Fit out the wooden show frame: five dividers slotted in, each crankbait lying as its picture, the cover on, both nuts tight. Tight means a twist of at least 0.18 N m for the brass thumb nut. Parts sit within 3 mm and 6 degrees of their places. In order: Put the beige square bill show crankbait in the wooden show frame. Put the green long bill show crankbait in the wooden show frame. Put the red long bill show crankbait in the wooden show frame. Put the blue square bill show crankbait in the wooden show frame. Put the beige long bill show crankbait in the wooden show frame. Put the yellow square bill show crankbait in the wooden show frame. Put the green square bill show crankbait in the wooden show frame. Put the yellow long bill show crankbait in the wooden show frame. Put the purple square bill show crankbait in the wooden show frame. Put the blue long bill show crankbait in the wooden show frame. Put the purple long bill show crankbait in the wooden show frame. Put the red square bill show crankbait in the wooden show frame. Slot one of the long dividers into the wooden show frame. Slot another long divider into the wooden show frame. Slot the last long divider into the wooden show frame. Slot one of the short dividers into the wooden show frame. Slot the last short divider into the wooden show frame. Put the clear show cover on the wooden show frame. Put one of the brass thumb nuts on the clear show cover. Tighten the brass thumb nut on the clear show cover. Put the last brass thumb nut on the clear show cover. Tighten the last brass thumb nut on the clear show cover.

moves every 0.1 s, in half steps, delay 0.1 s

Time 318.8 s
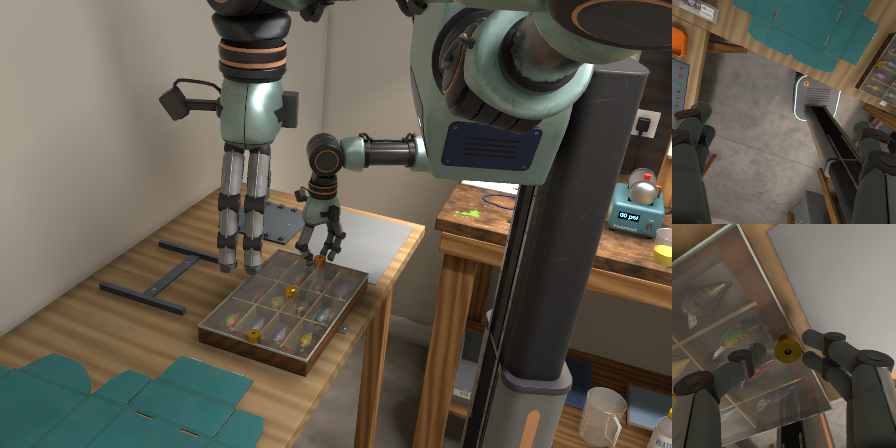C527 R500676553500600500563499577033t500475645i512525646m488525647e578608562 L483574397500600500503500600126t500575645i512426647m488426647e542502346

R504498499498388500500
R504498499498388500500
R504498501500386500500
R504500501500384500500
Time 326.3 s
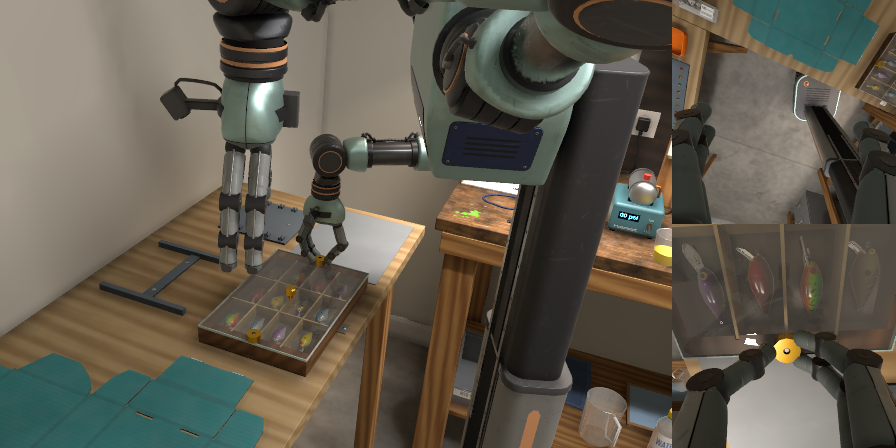C527 R501676554500600500409500540014t500485645i512516646m488515646e580608563 L483574397500600500503500600126t500575645i512426647m488426647e542502346

R498498498500538500500
R498498498500524500500
hold
hold
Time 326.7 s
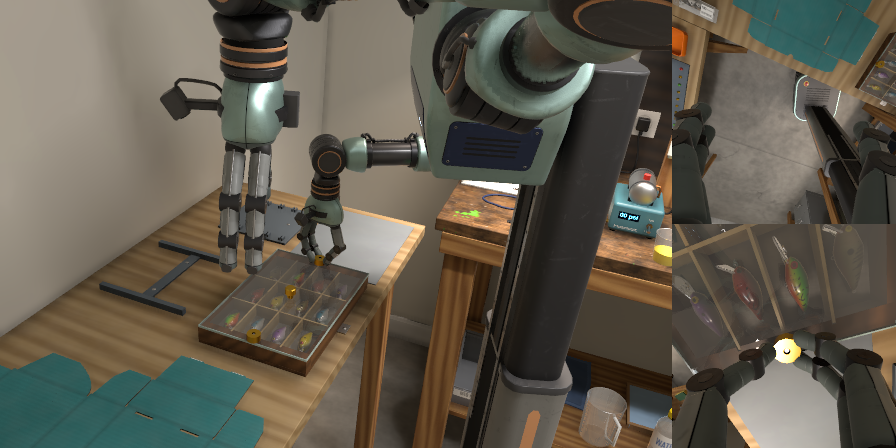C527 R501676553500600501420500560014t500485645i512516646m488515646e579608562 L483574397500600500503500600126t500575645i512426647m488426647e542502346

R498498498498516502500
R498498498498534502500
R498498498500542500500
R498498498500542500500
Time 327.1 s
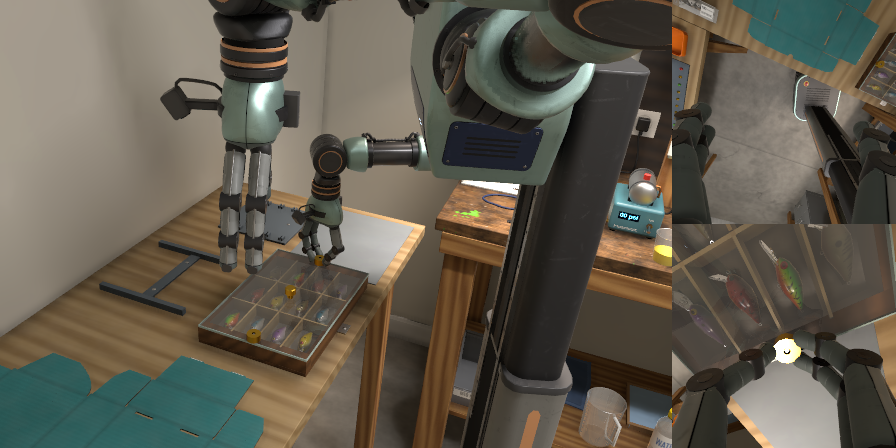C527 R501676553500600500430500571014t500485645i512516646m488515647e580608563 L483574397500600500503500600126t500575645i512426647m488426647e542502346

R498498498500542500500
R498498500500538500500m500479491
R498498500500524500500
hold
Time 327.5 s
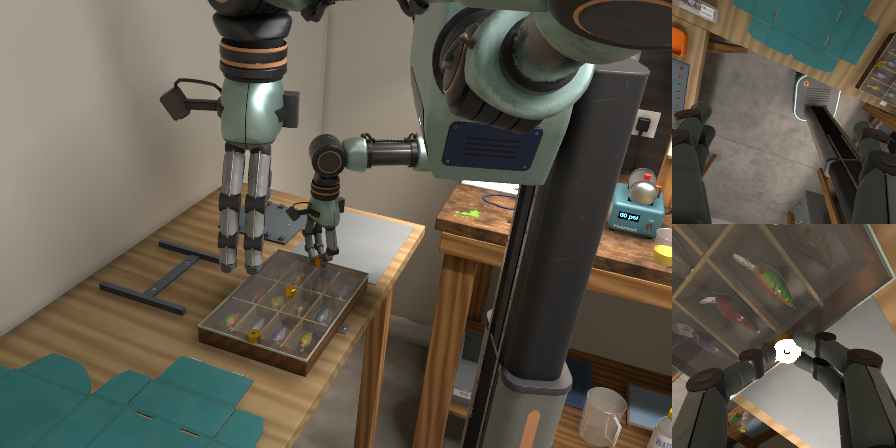C527 R501676553500600500452500588014t500485645i512517646m488516647e579608562 L483574397500600500503500600126t500575645i512426647m488426647e542502346

R498498500500504500500
hold
R498498500500506500500
R498498500500520500500
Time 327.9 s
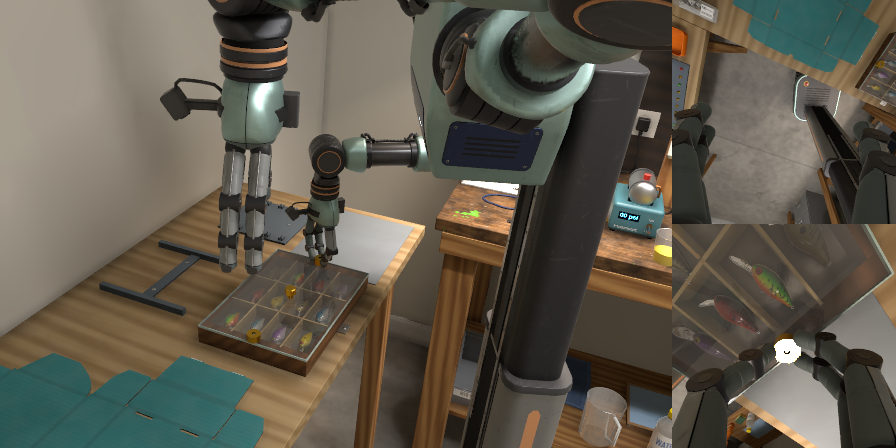C527 R501676553500600500454500589014t500485645i512517646m488516647e579608562 L483574397500600500503500600126t500575645i512426647m488426647e542502346

R498498500500534500500
R498498500500542502500
R498500500500540502500
R502500502500526500500t500525487i500486495m500477490
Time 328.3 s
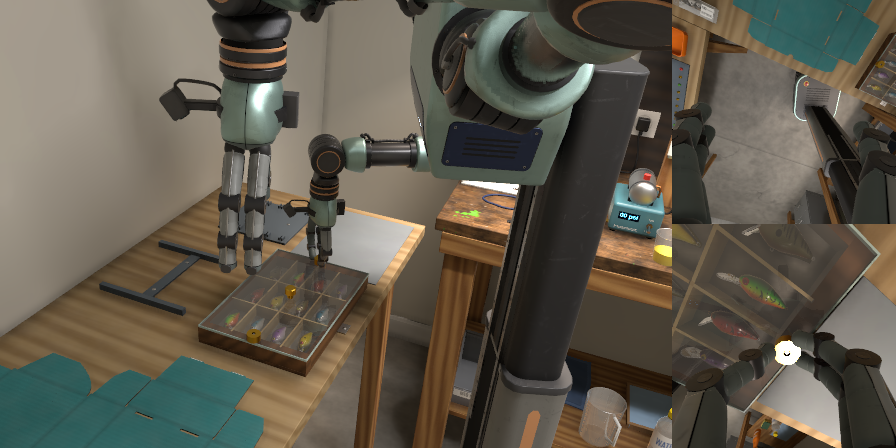C527 R500676553500600500475499597014t500485644i512514645m488518647e579608562 L483574396500600500503500600126t500575645i512426647m488426647e542502346

Ri500488495m500476489
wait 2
Rt500513495i500494498m500487496
Rt500499500i500499500m500500501
Rt500498500i500501500m500501500
Rt500497500i500503500m500502500
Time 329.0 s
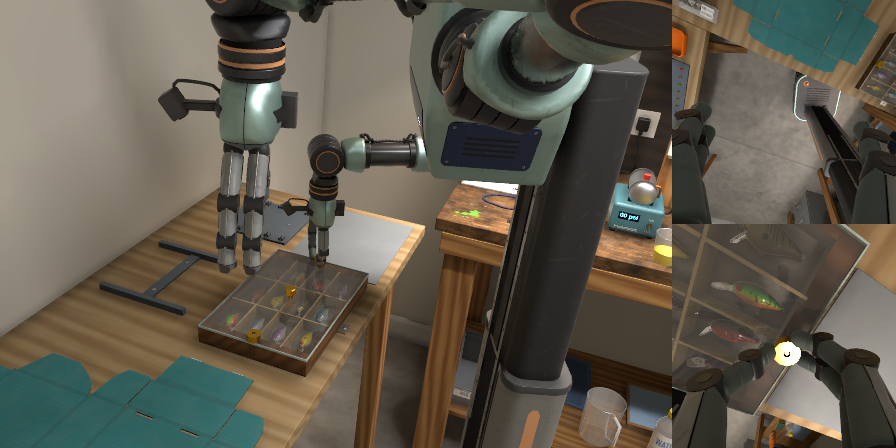C527 R500676553500600501483499598016t500484645i512515646m488519648e579608562 L483574396500600500503500600126t500575645i512426647m488426647e542502346

Rt500497499i500504499m500503499
Rt500494500i500507500m500506499
R502498500t500493500i500508500m500505499
Rt500495501i500506501m500503500
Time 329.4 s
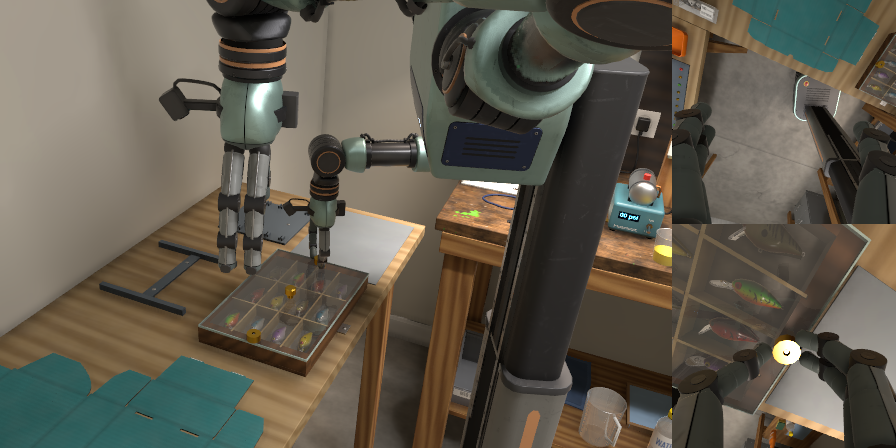C527 R501676553500600500483500599025t500479644i512520646m488523647e579608562 L483574397500600500503500600126t500575645i512426647m488426647e542502346

Rt500497501
hold
R500490502
R502474502
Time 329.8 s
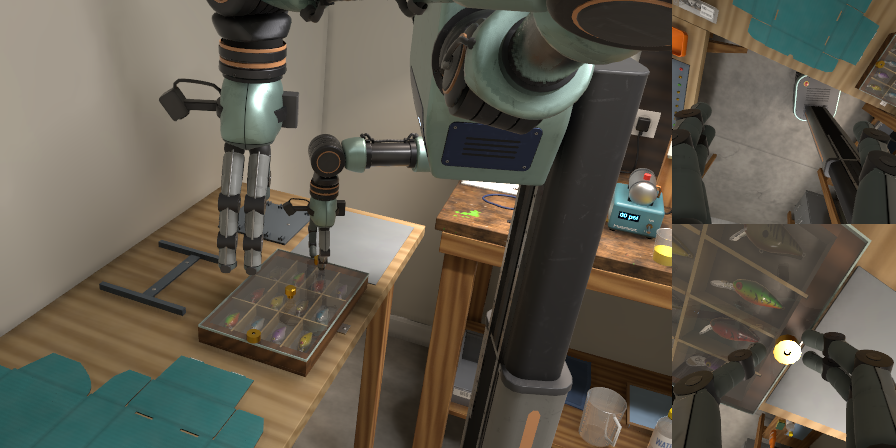C527 R501676553500600500483500599033t500475645i512524646m488525647e579608562 L483574396500600500503500600126t500575645i512426647m488426647e542502346

R504454501500498500500t500491500i500509500m500508500
R506438499500492500500t500486500i500514500m500513500
R509440496500480500500
R517456494500466498500
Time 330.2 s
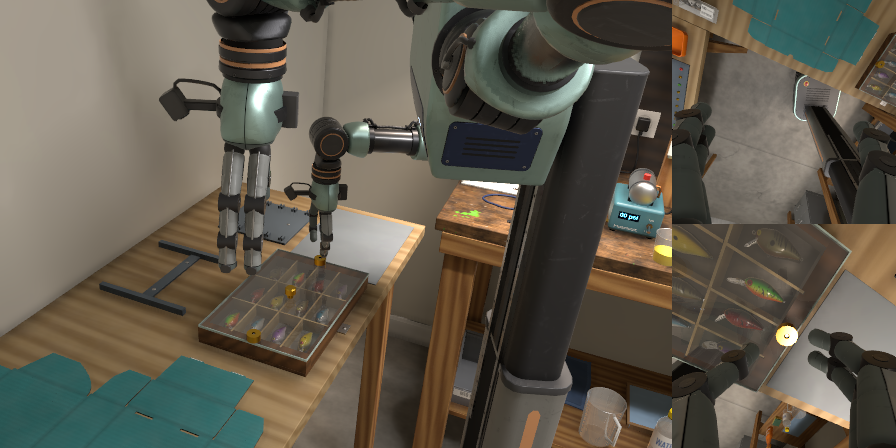C527 R501665553500600501478499598050t500466646i512533647m488533647e579606567 L483574396500600500503500600126t500575645i512426647m488426647e542502346

R521466493500458498500
R523472491500456500500
R519478494500464500500
R514484497500476500500
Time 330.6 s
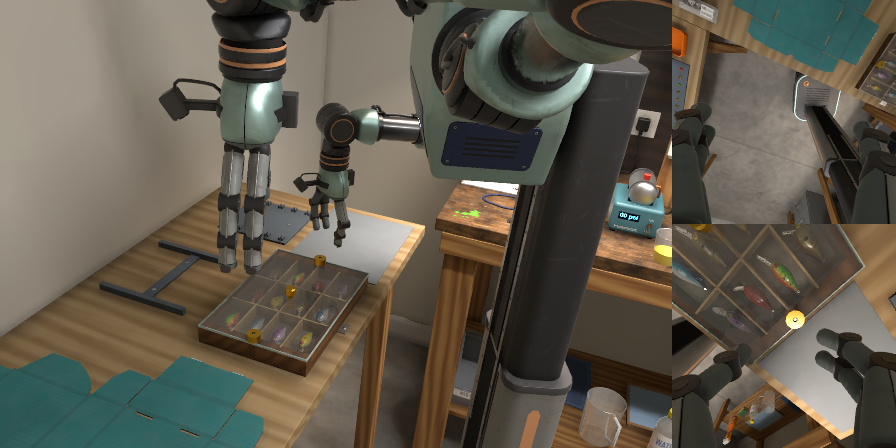C527 R505658551500600501450499587060t500461645i512538646m488538647e582602572 L483574397500600500503500600126t500575645i512426647m488426647e542502346

R506492499498486500500
R502496500
hold
hold
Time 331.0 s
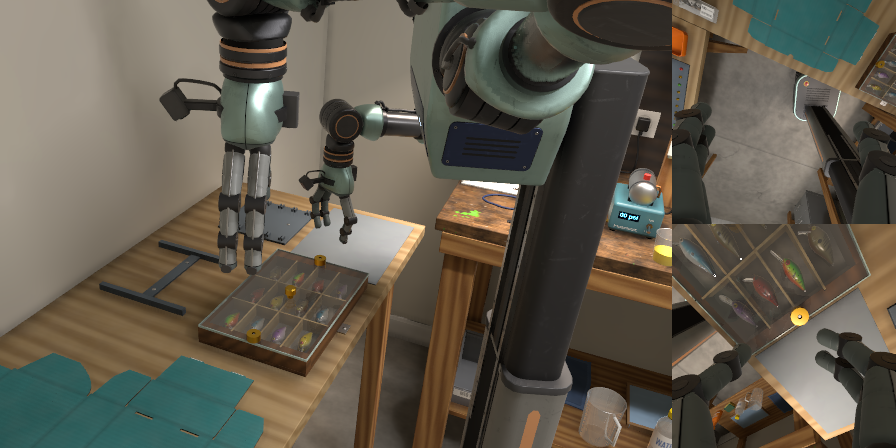C527 R506657551500600500443500582060t500461645i512538646m488538647e582600574 L483574397500600500503500600126t500575645i512426647m488426647e542502346

hold
hold
hold
hold
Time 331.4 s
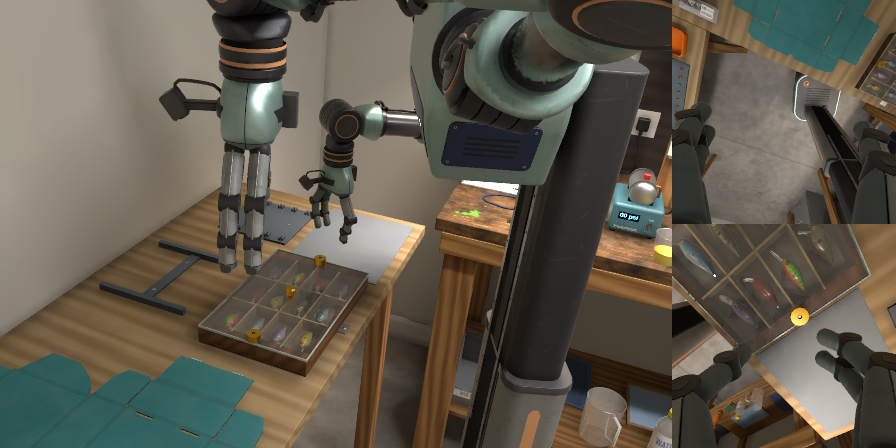C527 R506657551500600500443500582060t500461645i512538646m488538647e582600575 L483574396500600500503500600126t500575645i512426647m488426647e542502346

hold
hold
hold
